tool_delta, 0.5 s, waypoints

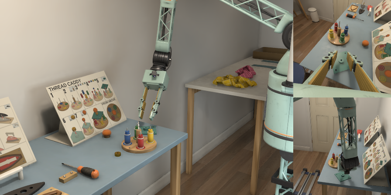R -5 626 1755, -25 73 -63, -93 0 37, 45. Base. Camera 713, 0 29 96, 100 1 0

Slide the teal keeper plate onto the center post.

R468501541499499501500 B500500500
